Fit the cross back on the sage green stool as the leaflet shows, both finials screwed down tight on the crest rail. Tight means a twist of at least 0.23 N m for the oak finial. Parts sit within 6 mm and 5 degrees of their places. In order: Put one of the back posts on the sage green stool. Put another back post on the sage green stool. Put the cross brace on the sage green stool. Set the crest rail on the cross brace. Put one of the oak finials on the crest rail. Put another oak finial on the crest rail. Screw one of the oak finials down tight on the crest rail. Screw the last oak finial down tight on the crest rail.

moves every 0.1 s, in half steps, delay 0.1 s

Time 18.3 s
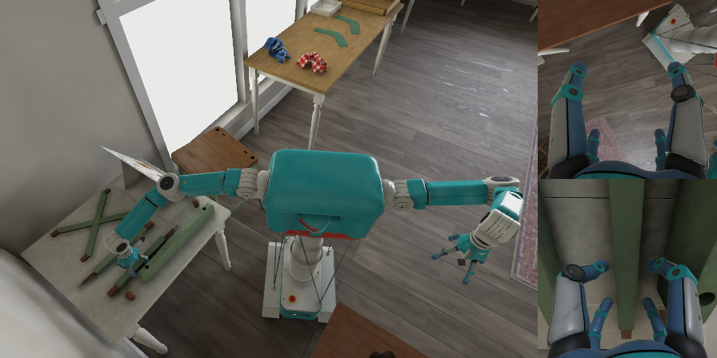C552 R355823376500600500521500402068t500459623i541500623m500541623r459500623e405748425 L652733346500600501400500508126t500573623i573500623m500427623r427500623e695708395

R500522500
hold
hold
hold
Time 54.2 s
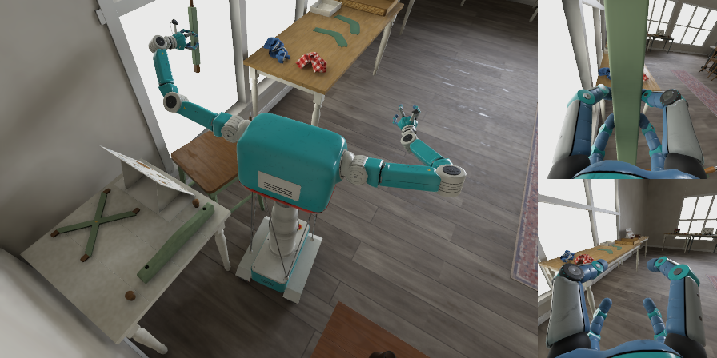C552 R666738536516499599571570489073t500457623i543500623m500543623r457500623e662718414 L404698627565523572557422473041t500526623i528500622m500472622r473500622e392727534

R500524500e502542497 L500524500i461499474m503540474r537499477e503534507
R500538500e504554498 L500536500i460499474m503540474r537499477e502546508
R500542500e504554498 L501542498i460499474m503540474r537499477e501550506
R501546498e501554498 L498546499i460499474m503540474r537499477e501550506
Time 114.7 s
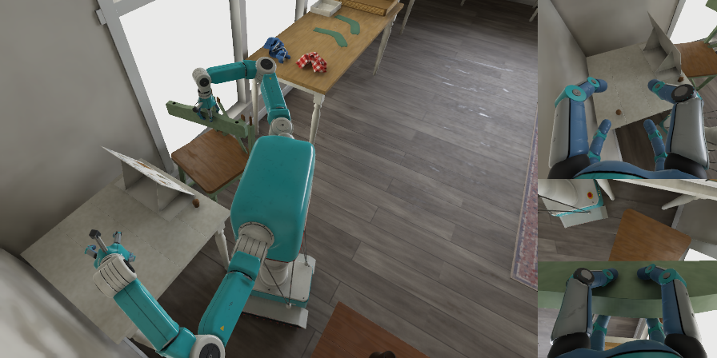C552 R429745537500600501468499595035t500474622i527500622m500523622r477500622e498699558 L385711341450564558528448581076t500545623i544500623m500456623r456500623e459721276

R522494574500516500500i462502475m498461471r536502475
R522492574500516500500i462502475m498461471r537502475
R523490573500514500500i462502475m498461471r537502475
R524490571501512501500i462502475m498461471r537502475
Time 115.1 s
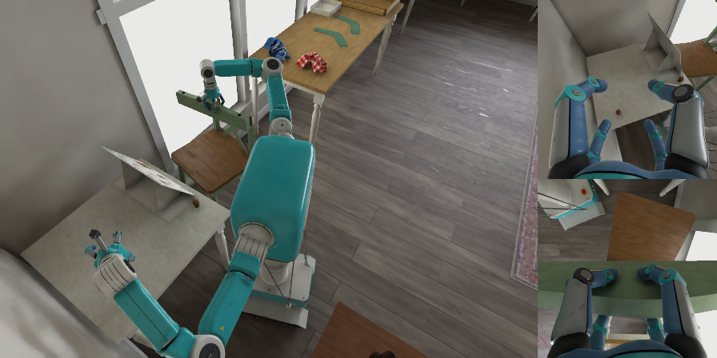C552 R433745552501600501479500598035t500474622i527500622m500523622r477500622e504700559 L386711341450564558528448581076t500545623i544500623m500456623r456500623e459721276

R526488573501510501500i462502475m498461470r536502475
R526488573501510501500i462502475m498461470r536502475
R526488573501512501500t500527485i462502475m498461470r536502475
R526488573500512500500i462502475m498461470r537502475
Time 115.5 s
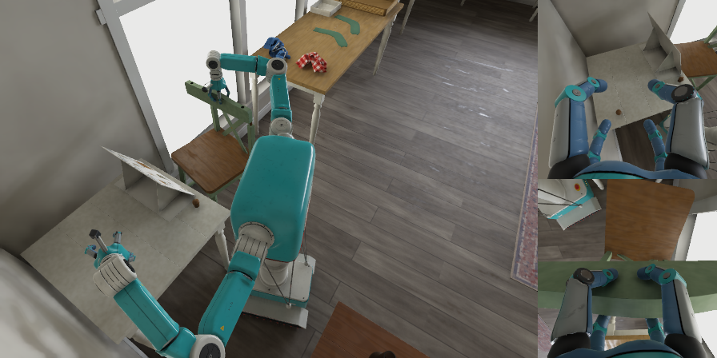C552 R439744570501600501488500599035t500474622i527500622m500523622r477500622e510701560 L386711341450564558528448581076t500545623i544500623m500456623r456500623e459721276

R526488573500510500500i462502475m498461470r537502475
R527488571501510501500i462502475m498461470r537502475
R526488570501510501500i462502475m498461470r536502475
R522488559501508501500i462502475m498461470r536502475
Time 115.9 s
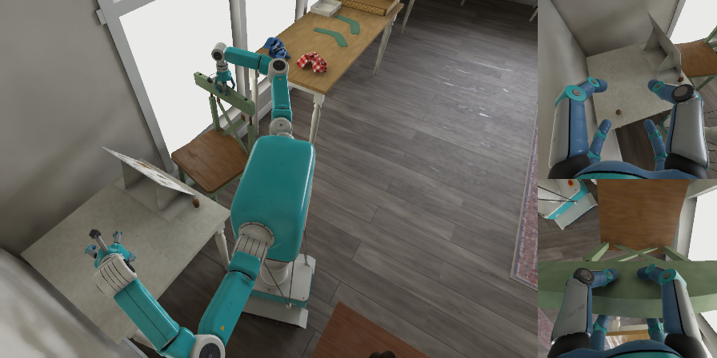C552 R445743587501600500497500600036t500474622i527500622m500523622r477500622e511702561 L386711341450564558528448581076t500545623i544500623m500456623r456500623e459721276

R515490543501506501500i462502475m498461470r537502475
R509490522i462502475m498461470r537502475
Ri462502475m498461470r537502475
Ri462502475m498461470r537502475
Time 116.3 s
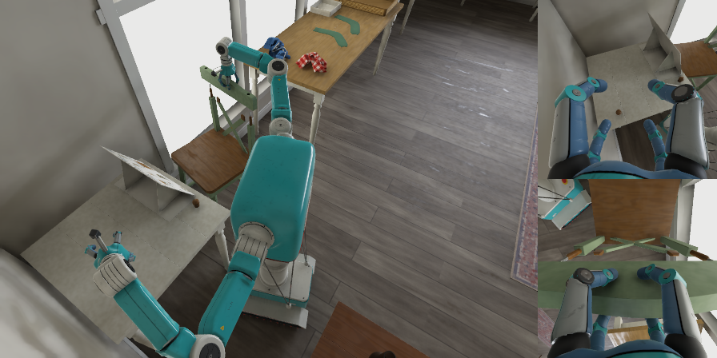C552 R448742595501600500500500600035t500474622i527500622m500523622r477500622e510703561 L386711341450564558528448581076t500545623i544500623m500456623r456500623e459721276

Ri462502475m498461470r537502475
Ri462502475m498461470r537502475
Ri462502475m498461470r537502475
Ri462502475m498461470r537502475
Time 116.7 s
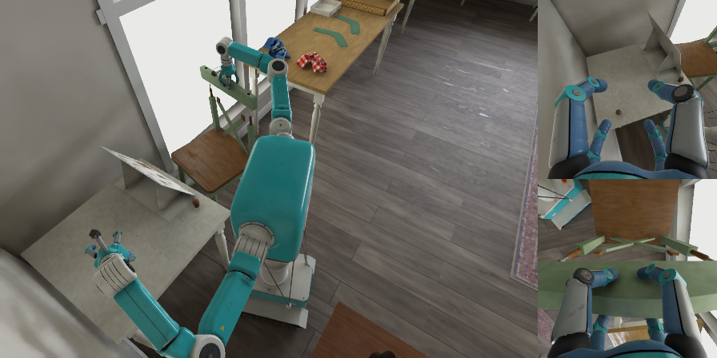C552 R448742595501600500500500600035t500474622i527500622m500523622r477500622e510703561 L386711341450564558528448581076t500545623i544500623m500456623r456500623e459721276

R500492497i462502475m498461470r537502475
Ri462502475m498461470r537502475
Ri462502475m498461470r537502475
Ri462502475m498461469r537502475
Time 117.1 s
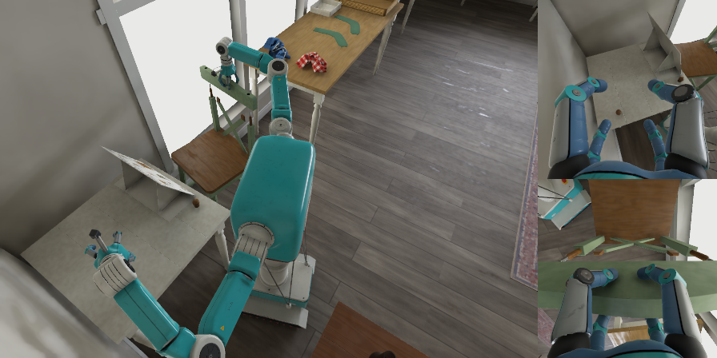C552 R448742594501600500500500600035t500474622i527500622m500523622r477500622e510703561 L386711341450564558528449581076t500545623i544500623m500456623r456500623e459721276

Ri462502475m498461469r537502475
R503498500501502501500i462502475m498461469r537502475
R504510501503502503500i462502475m498461469r537502475
R507520501504500504500i462502475m498461469r537502475
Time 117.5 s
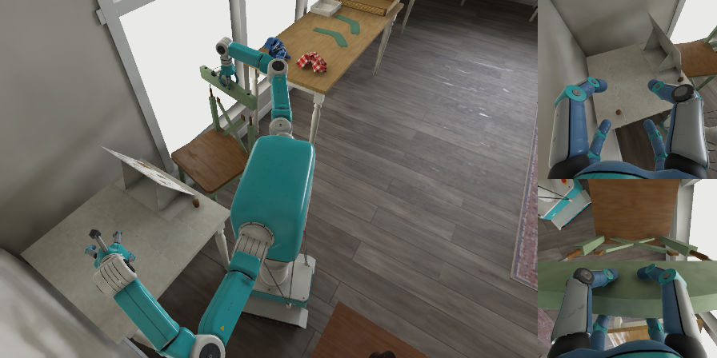C552 R448743594500600501501499600036t500474622i527500622m500523622r477500622e511703561 L386711341450564558528448581076t500545623i544500623m500456623r456500623e459721276

R507524501503500506500i462502475m498461469r537502475
R504520501i462502475m498461469r537502475
R503514500i462502475m498461469r537502475
R501510499i462502475m498461469r537502475
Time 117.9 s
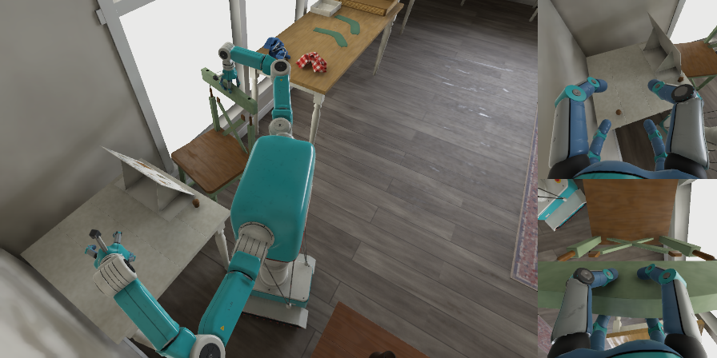C552 R449749595498600502501498600035t500474622i527500622m500523622r477500622e514704561 L386711341450564558528449581076t500545623i544500623m500456623r456500623e459721276

R501510499i462502475m498461469r537502475
R503510500i462502475m498461469r537502475
R503510500i462502475m498461469r537502475
R501510499i462502475m498461469r537502475
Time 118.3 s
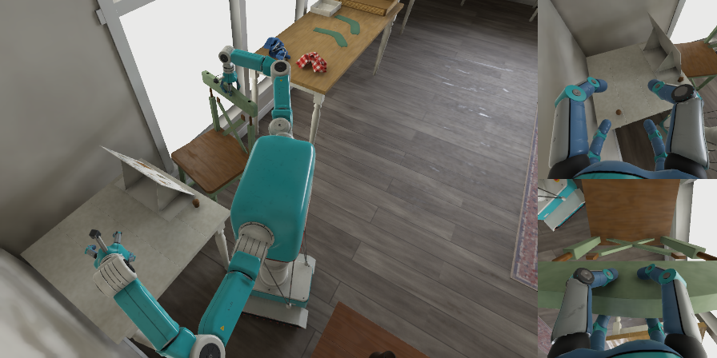C552 R449753595498600502501498600035t500474622i527500622m500523622r477500622e514705562 L386711341450564558528449581076t500545623i544500623m500456623r456500623e459721276

R503510497i462502475m498461469r537502475
R501510499i462502475m498461469r537502475
R501510499i462502476m498461469r537502475
R501510499i462502476m498461469r537502475
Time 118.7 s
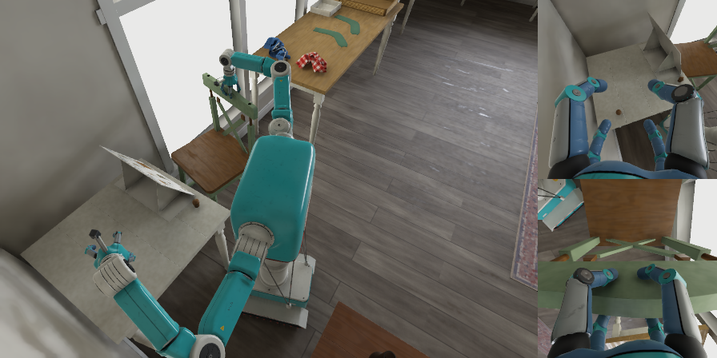C552 R449757595498600502501498600035t500474622i527500622m500523622r477500622e514705562 L386711341450564558528449581076t500545623i544500623m500456623r456500623e459721276

R501510499i463502476m498461469r537502475
R503510500i463502476m498461469r537502476
R501510499i463502476m498461469r536502476
R501510499i463502476m498461469r536502476
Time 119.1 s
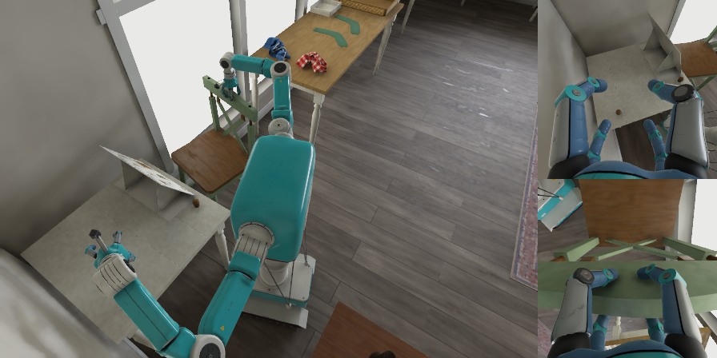C552 R449761595498600502501498600035t500474622i527500622m500523622r477500622e515706562 L386711341450564558528448581076t500545623i544500623m500456623r456500623e459721276

R501510499i463502476m498461469r537502476
R501510499i463502476m497461469r537502475
R501510499t500527486i463502476m497461469r537502476
R501510499i463502476m497461469r536502476
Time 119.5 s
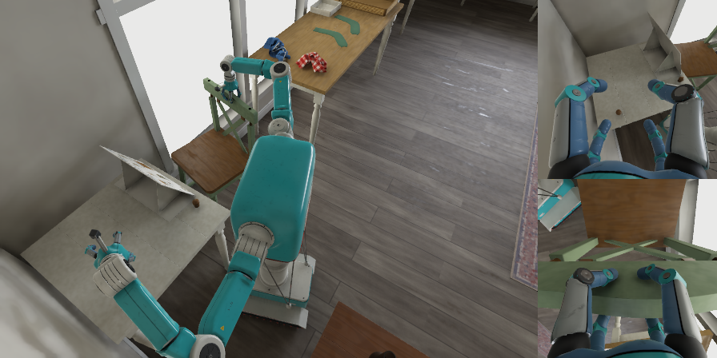C552 R449765595498600502501498600035t500474622i527500622m500523622r477500622e514707562 L386711341450564558528448581076t500545623i544500623m500456623r456500623e459721276

R501510499i463502476m497461469r536502476
R503510500i463502476m497461469r537502475
R501510499i463502476m497461468r537502475
R501510499i463502476m497461469r537502475
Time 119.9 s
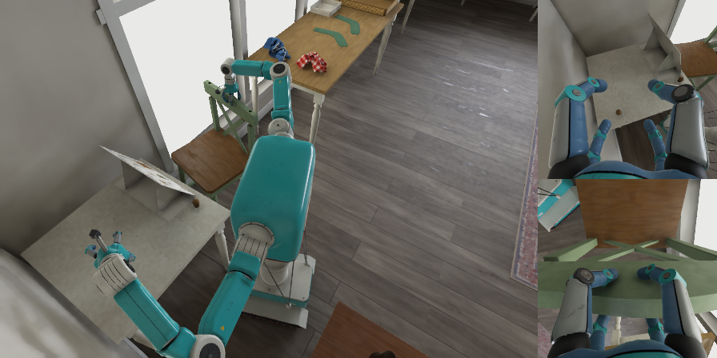C552 R449769595498600502501498600036t500474622i527500622m500523622r477500623e514708562 L386711341450564558528449581076t500545623i544500623m500456623r456500623e459721276

R501510499i463502476m497461469r536502476
R501512499i463503476m497461469r536503476
R501512499i463503476m497461468r536503475
R503510500i463503476m497461468r537503475
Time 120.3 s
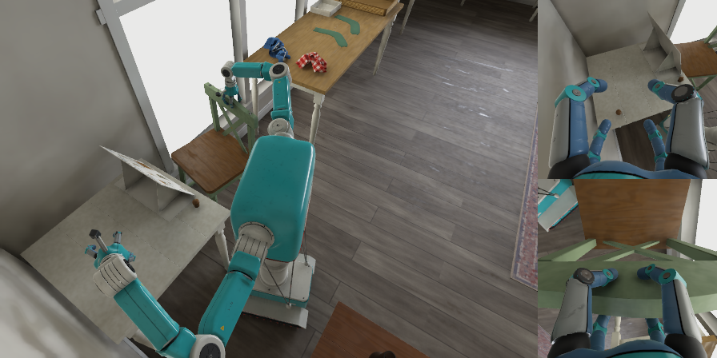C552 R449773595498600502501498600036t500474622i527500622m500523622r477500623e514708562 L386711341450564558528449581076t500545623i544500623m500456623r456500623e459721276

R503512500i463503476m497461468r536503476
Ri463503477m497461469r536503477
R503512500i463503476m497461469r536503477
Ri463503476m497461469r536503477
R503508500i463503477m497461469r536503477
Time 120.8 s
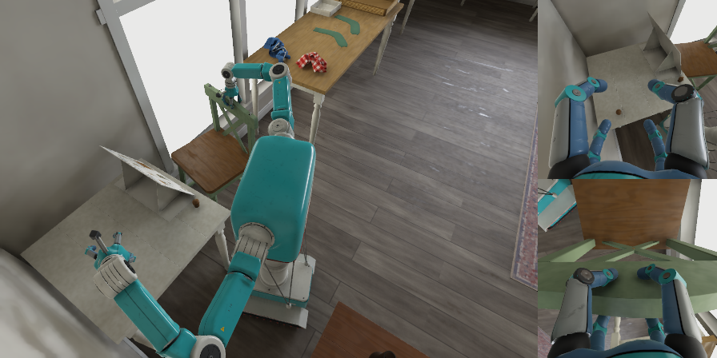C552 R449774595498600503501497600036t500474622i527500622m500523622r477500622e514709563 L386711340450564558528448581076t500545623i544500623m500456623r456500623e459721276

Ri463503477m497461469r536503477
R503506500i463503477m497461469r536503477
Ri463503477m497461469r536503477
R503504500i463503477m497461469r536503477
Ri463503477m497461469r536503477
Ri463503477m497461469r536503477
Ri463503477m497461469r536503477
Ri463503476m497461468r536503477
Ri463503476m497461468r536503477
Ri463503476m497461468r536503477
Ri463503476m497461468r535503477 Le490512502
Ri463503476m497461468r535503477 Le479522505
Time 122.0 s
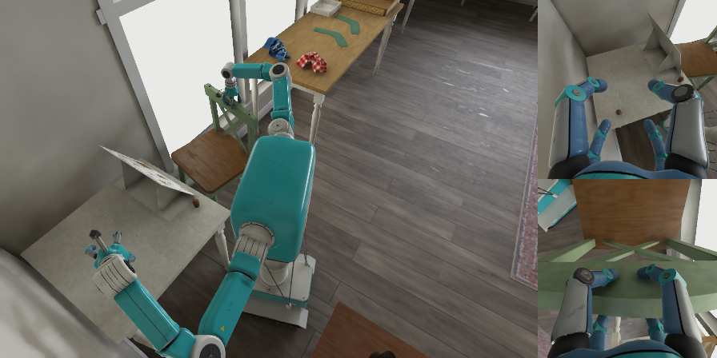C552 R449774595498600503501497600036t500474622i527500622m500523622r477500622e514709563 L386711340450564558528448581076t500545623i544500623m500456623r456500623e458722276

R503508500t500522490i469502483m498466477r530502483 L500500500501498499500t500497500i497500500m500503500r503500500e478522507
R503506500t500509497i487501495m499485493r513501495 L496512502501488493500t500490500i495500500m500505500r510500500e493510502
R503504500t500499500i501500500m500501500r499500500 L489528503501476487500t500495500r505500500
R503502500t500498500i502500500m500502500r498500500 L479546505502464480500t500495500i495500500m500505500r505500500
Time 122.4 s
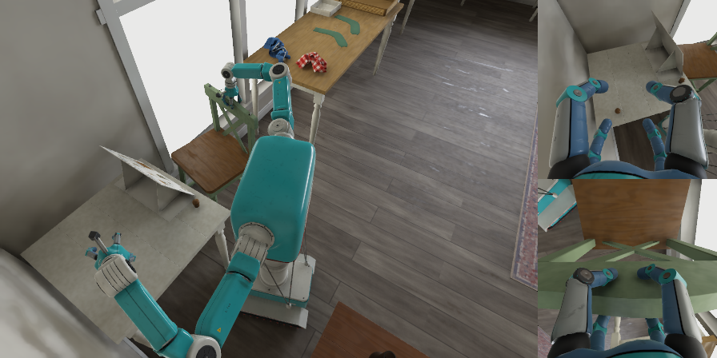C552 R449774595498600503501497600038t500473623i528500623m500524622r476500623e514709563 L384715341448566554518447583066t500538623i540500623m500459623r461500623e456725277

R503500500t500497500i503500500m500503500r497500500 L475560507505454474500t500496500i495500500m500505500r504500500
Rt500496500i503500500m500503500r497500500 L475562507503452473500i495500500m500505500
R503496500t500490500i510500500m500512500r487500500 L476558505503454473500t500494499i491500498m500510498r510500498e506440508
R503484500t500489500i511500500m500514500r485500500 L476556502505456474500t500499500i498500500m500503500r502500500e486464512
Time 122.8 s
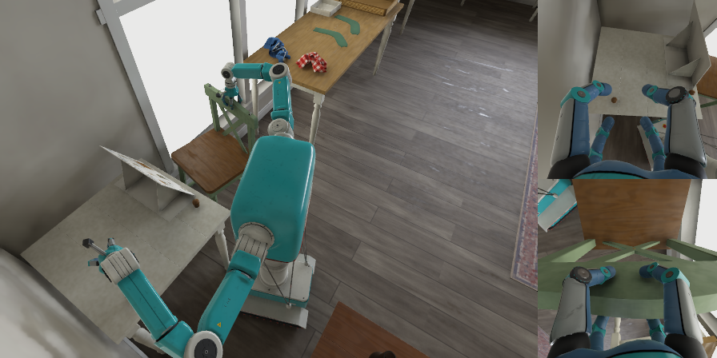C552 R449774595498600503501497600045t500469623i531500623m500527622r473500623e514709563 L379727341446575538482445582058t500535623i536500623m500464623r464500623e458718277

R501466501t500494500i507500500m500510500r490500500 L477554501505458477500e461508513
R501450499t500499500i502500500m500504500r496500500 L477556501503458476500e441538517
R500434497 L475562504503454473500
R495424493499494499500r501500500 L472566504504448472500m500499500
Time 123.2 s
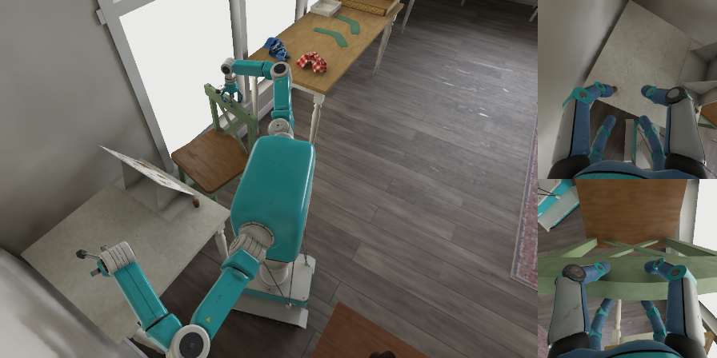C552 R449764594498600503501497600063t500462623i539500623m500538623r461500623e515707562 L373743342452585521442452566054t500534623i534500623m500466623r466500623e447720282

R482424478497474500500 L472568504504446472500
R464430462494452500500 L472568504503448470500
R445442441493430499500 L469568504503448470500
R435454423493412499500 L469568504504448472500
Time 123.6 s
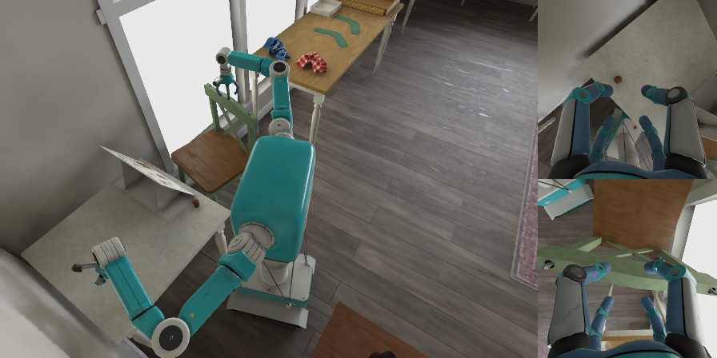C552 R441749586498600499467501594063t500462623i538500623m500538623r462500623e509705561 L367759342468594507412467535055t500534623i534500623m500466623r466500623e433729290

R440464409493402499500 L470568503504448472500
R453470397493402502500e461490492 L472568501503448470500
R468480387496402504500e477486492 L473568503503448470500
R481488379497404506500 L473568503503452473500
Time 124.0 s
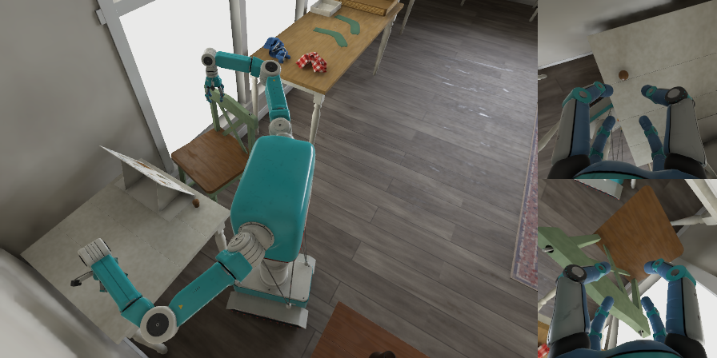C552 R430743564500600494411502546063t500462623i538500623m500538623r462500623e501703560 L361775343489599500401489495055t500534623i534500623m500466623r466500623e423737300

R491496374496408504500 L479570502502464480500
R495504376496410504500 L487570502502476489500
R498512376497414506500 L494568500501488496500
R499518374499416507500 L500564497499496499500
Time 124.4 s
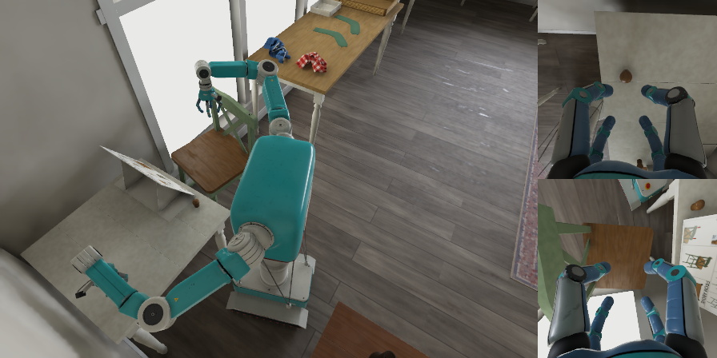C552 R427744540500600494401499486063t500462623i538500623m500538623r462500623e497703559 L357789344500600500403500476055t500534623i534500623m500465623r466500623e420743306

R500524375500420506500 L501552499
R501532378500424506500e445504482 L500540500
R498540381499426504500 L501520501501500501500
R495546384500430503500 L503502500
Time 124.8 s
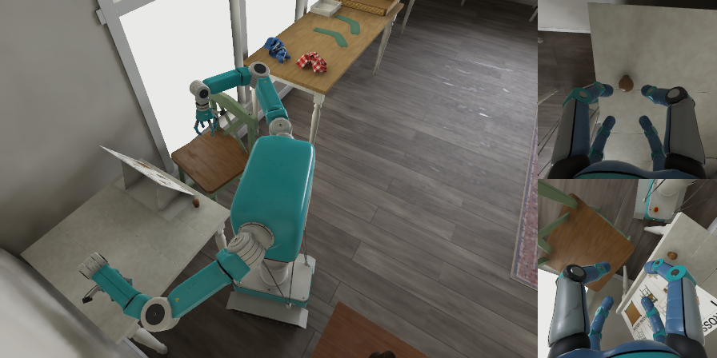C552 R426753509500600495432496427063t500462623i538500623m500538623r462500623e483705556 L357801344500600500403500475055t500534623i534500623m500465623r466500623e420749307

R492554387501432501500
R491560391502436504500
R489566394502438504500e417534448
R489570397501440501500e417536437
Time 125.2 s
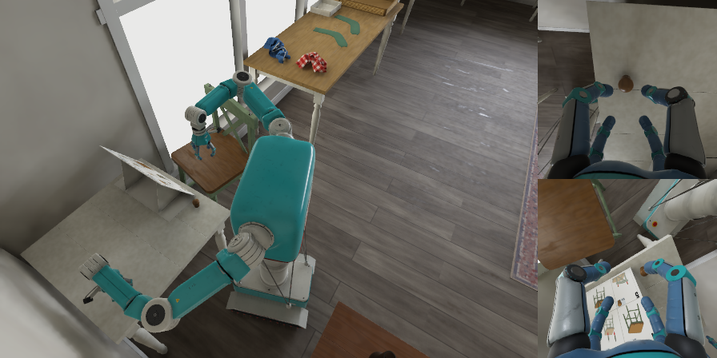C552 R423767484500600497476497403063t500462623i538500623m500538623r462500623e464712546 L357801343500600500403500475055t500534623i534500623m500465623r466500623e420748307

R487570399501442501500e419540426
R486570403503446503500
R484566417503456503500
R482564437501468501500
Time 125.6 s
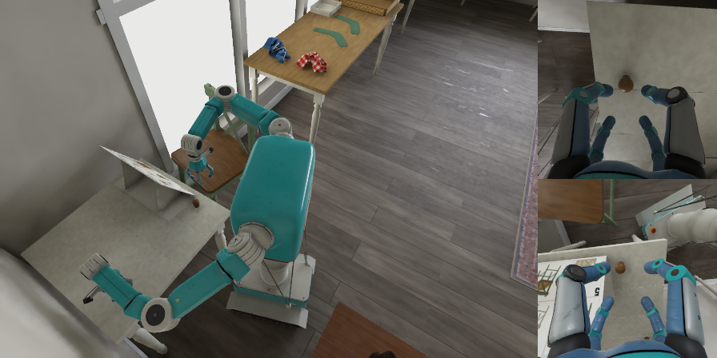C552 R420783463501600499517499401063t500462623i538500623m500538623r462500623e448722529 L357801343500600500403500475055t500534623i534500623m500465623r466500623e420748307

R477564457499484501500
R472560471499494501500
R477550481
R484536488
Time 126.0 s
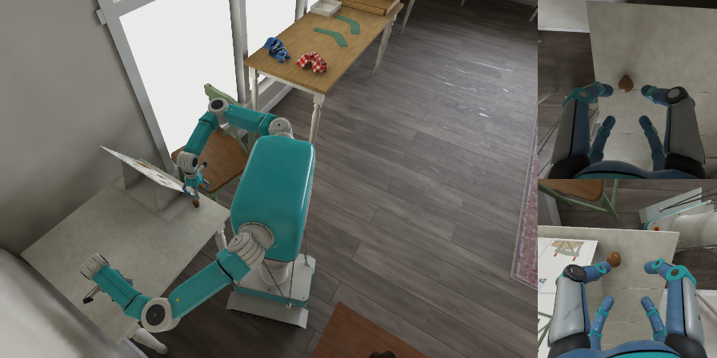C552 R414797456500600499525499403063t500462623i538500623m500538623r462500623e443731521 L357801343500600500403500475055t500534623i534500623m500465623r466500623e420748307

R491518495
hold
hold
hold
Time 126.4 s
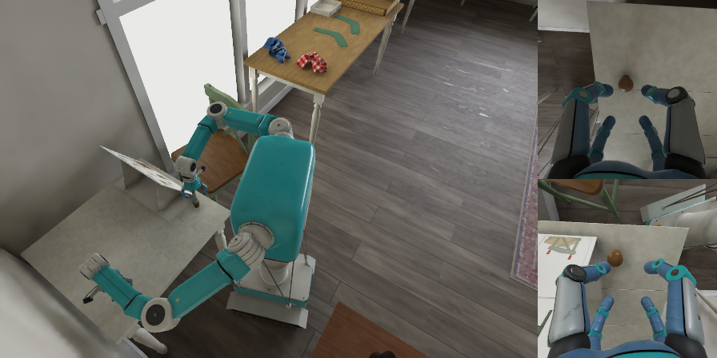C552 R412800455500600499525499403063t500462623i538500623m500538623r462500623e443732520 L357800343500600500403500475055t500534623i534500623m500465623r466500623e420748307

hold
hold
hold
hold
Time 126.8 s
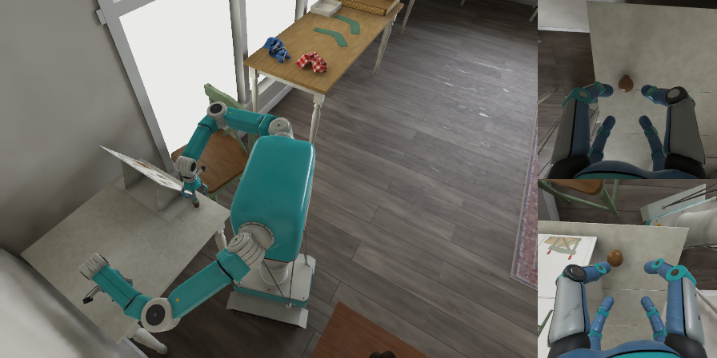C552 R412800455500600499525499403063t500462623i538500623m500538623r462500623e443732520 L357800343500600500403500475055t500534623i534500623m500465623r466500623e420748307

R501516501t500504500i496500500m500496500r503500500 L504514501
R499538504t500507499i489500498m500489498r511500498 L506532503
R497554506503500500500t500502500i498500500m500498500r503500500 L507546504
R495558506t500508498i488500497m500488497r513500497 L507552504
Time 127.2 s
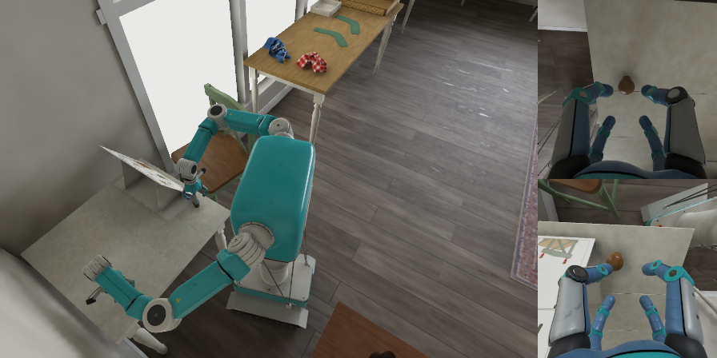C552 R412807456500600500524500403051t500467622i532500622m500532622r468500622e443737519 L358807344500600500403500475055t500534623i534500623m500465623r466500623e421751308

R493550505t500499501i503500501m500503501r497500501e500522492 L507550504
R493540507e500518492 L506542503
R493534505m500506502 L504538501
R493532505500498500500i503500501 L501534501
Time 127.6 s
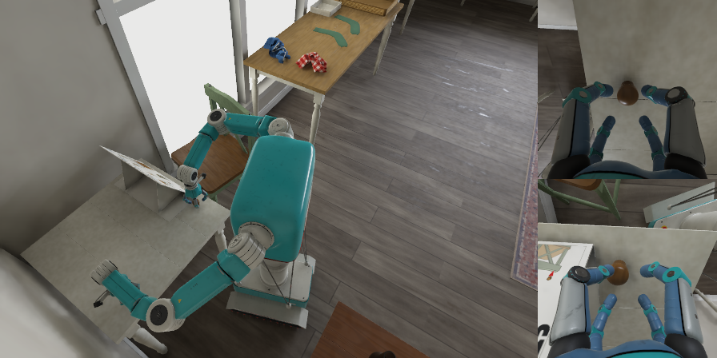C552 R410818458500600501525500403053t500466623i534500623m500533623r467500623e443742517 L359818345500600500403500475055t500534623i534500623m500465623r466500623e422756309

R492528506 L501532501
R493524505 L501526499
R496512502 L503514500
hold
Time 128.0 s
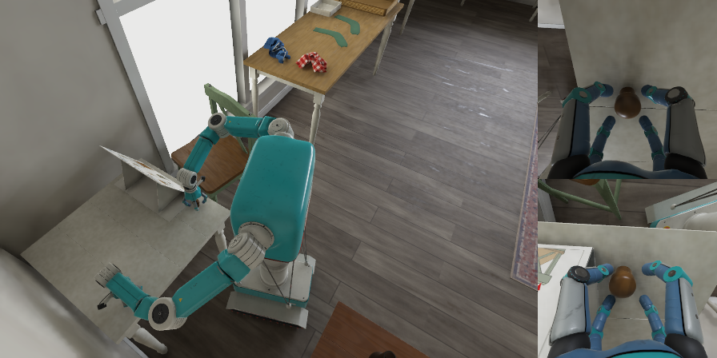C552 R408823459501600501525501403055t500466623i535500623m500534623r466500623e443745516 L359824345500600500403500475055t500534623i534500623m500465623r466500623e422759311

hold
hold
R500496503t500509500i491500500m500492500r508500500 L499494499t500492500i492500500m500509500r509500500
R499496504t500512500i488500500m500488500r512500500 Lt500489500i488500500m500512500r512500500
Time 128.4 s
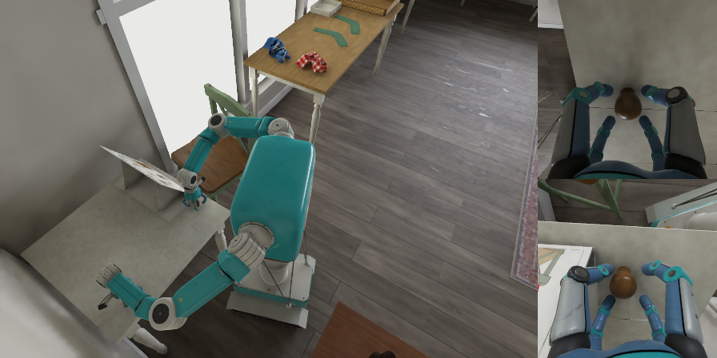C552 R408823459500600501525501403053t500467623i534500623m500534623r467500623e443745516 L359824345500600500403500475053t500533623i533500623m500466623r467500623e422759311

R496496504t500512500i488500500m500488500r512500500 L500494500t500488500i488500500m500513500r512500500
R497496503t500511500i487500500m500488500r512500500 L500494500t500489500i488500500m500512500r512500500
R499496501t500505498i493500498m500494498r506500498 Lt500496499i494500498m500507498r507500498
Rt500515492i479500489m500479489r520500489 Lt500486493i479500489m500522488r521500489
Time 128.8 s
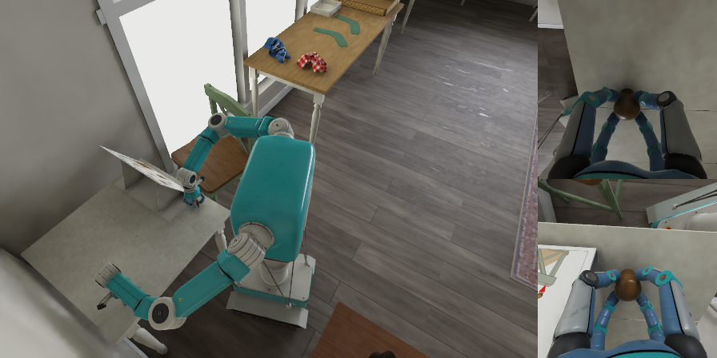C552 R407823460500600501525501403032t500478624i523500624m500524624r477500624e443745517 L359823345500600500403500475031t500522624i523500624m500477624r478500624e422758311

Rt500524484i466500476m500466476r533500477 Lt500477485i467500477m500534476r533500476
R503496500t500527482i463500472m500462472r536500473 Lt500473483i463500473m500537472r537500472
Lt500474483
hold
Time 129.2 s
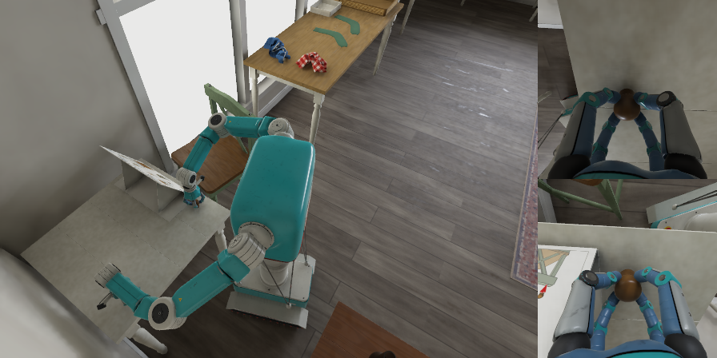C552 R407823460500600501525501403028t500480622i521500622m500522622r479500622e443745517 L359823345500600500403500475028t500520622i521500622m500479622r480500622e422758311

hold
R507482498r535500475 L501474499
R514466494 L503448500
R520454494 L503428503503498500500
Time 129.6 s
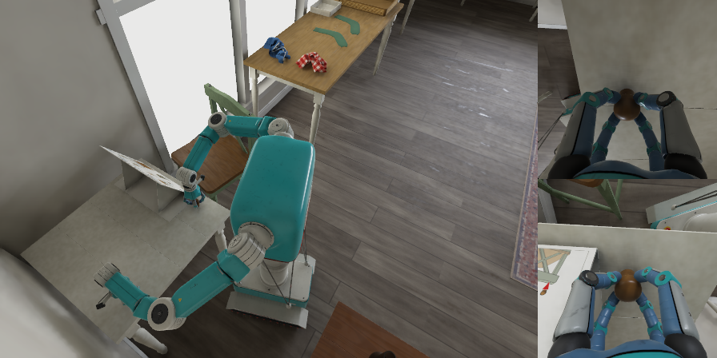C552 R408820459500600501525501403028t500480622i521500622m500522622r479500622e443743518 L359818345500600500403500475027t500520622i521500622m500479622r480500622e422756309

R522450496 L504416504507498498500e499476486
R525442499 L512400511518492498500
R528434504 L522394517531486496500
R533422514 L531390528539482493500
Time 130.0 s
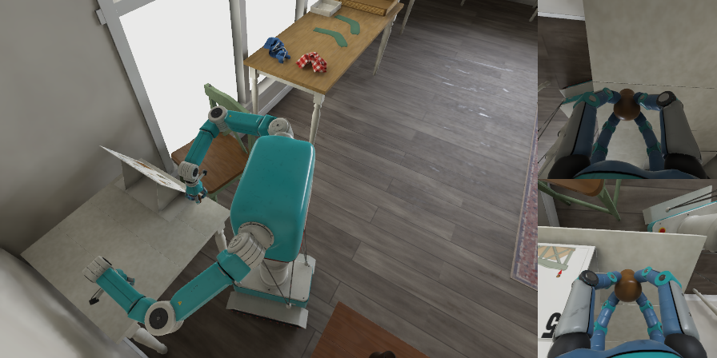C552 R414808459500600501525501403028t500480622i521500622m500522622r479500622e444736522 L361798347501599514405505469027t500520622i521500622m500479622r480500622e423750304

R532418527501496501500 L540392539544480491500
R512438549506480505500e520448540 L552400553534482493500
R489460571510464509500 L561408564522484493500
R475472586510462509500 L565414571515488492500
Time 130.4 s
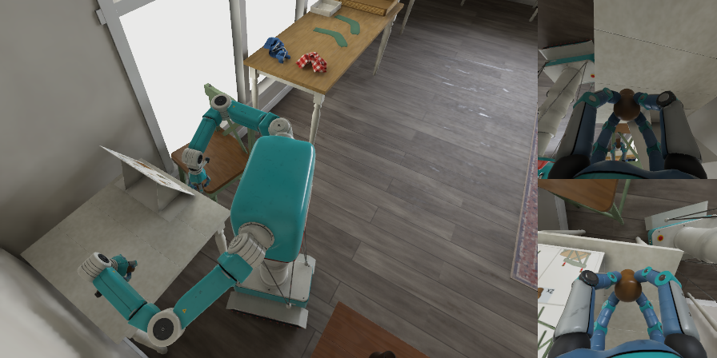C552 R416794469495600505539506408028t500480622i521500622m500522622r479500622e449726531 L372776359503592538411520459027t500520622i521500622m500479622r480500622e427746298

R471478590509466505500 L567420575510490493500
R473476592506472503500 L568426576505488494500
R476472592503476500500 L568428579505488494500
R476466592504478498500 L570430583504490493500
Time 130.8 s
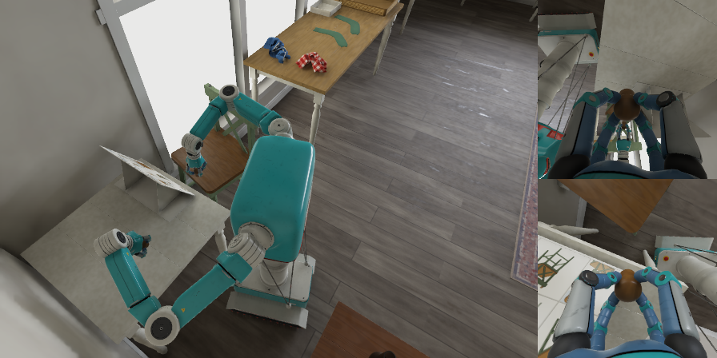C552 R410789490491599508558511420028t500480622i521500622m500522622r479500622e458721542 L387760376503590544416526453027t500520622i521500622m500479622r480500622e424742300

R477464590504478498500 L569432585501490493500
R478462589501478499500 L566436588500488494500
R481460589500480497500e538474527 L565438592500488494500
R481456589500480497500e531478520 L565440595497488494500
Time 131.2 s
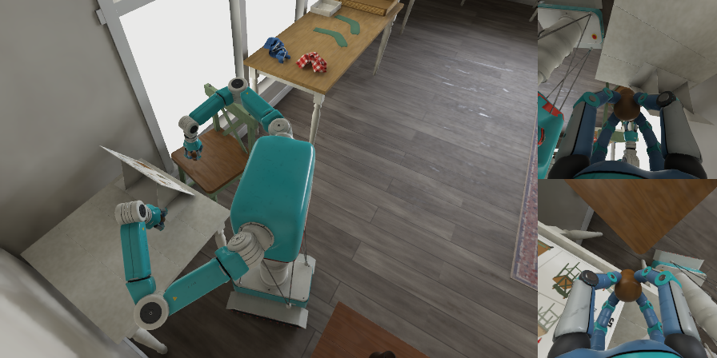C552 R405782511492599508571511430028t500480622i521500622m500522622r479500622e467717549 L402746396503590543421529446027t500520622i521500622m500479622r480500622e414735312

R481452586500480497500e526482516 L563444596494488495500
R482448584501480496500 L558454602490488493500
R485440581498478496500 L551464610487486493500
R488434576497478494500e512490505 L539478617481486497500e480426628
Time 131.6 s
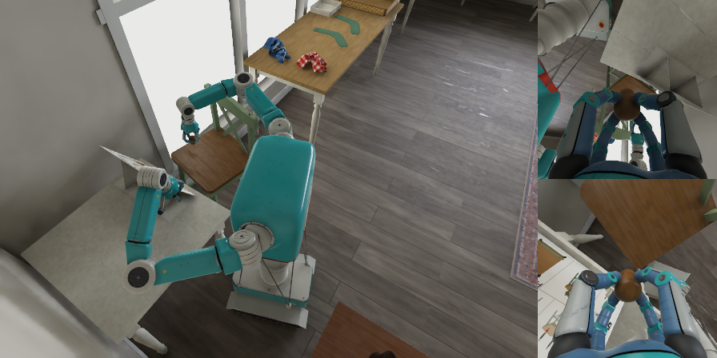C552 R401771530494600506581508442028t500480622i521500622m500522622r479500622e473713552 L414736418503593536428527436027t500520622i521500622m500479622r480500622e405723337

R489426568497478494500e504482498 L524494622477484498500
R493420561497478494500e500472494 L509512623473484497500e511438638
R495418553497478494500e495472490 L498526620472484498500e526448640
R496426543498480496500 L492530612472486501500e537468637
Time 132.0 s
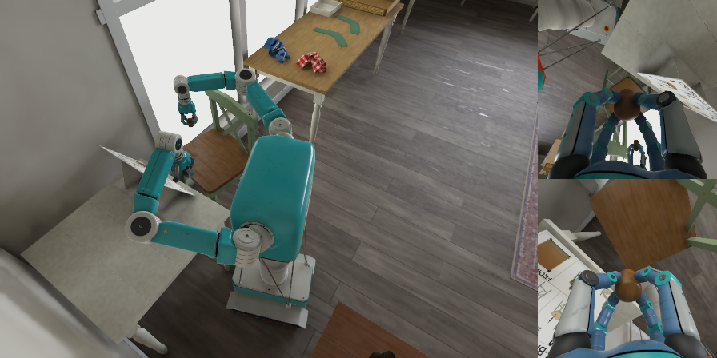C552 R400754543497600502590503456028t500480622i521500622m500522622r479500622e473708551 L417739445501599516437513423027t500520622i521500622m500479622r480500622e407708368

R497438536498484496500 L490530599475488501500
R498454526498488496500 L492524571482490499500
R499466516500492497500 L495516547487494499500
R500480506500496500500 L497506521494496500500
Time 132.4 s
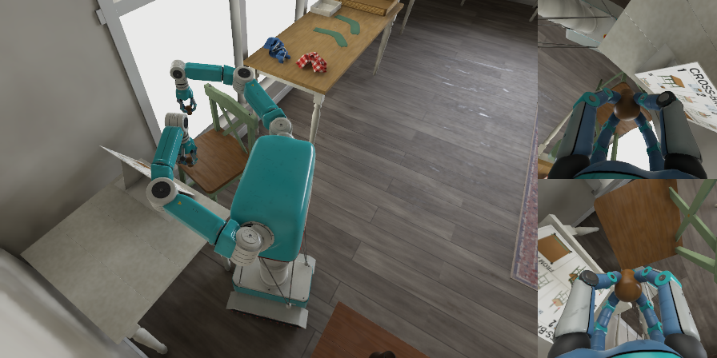C552 R399744550500600500594500465028t500480622i521500622m500522622r479500622e470705548 L415745462501600500443500418027t500520622i521500622m500479622r480500622e417706391

R501492501500498500500 L500500506
hold
hold
hold
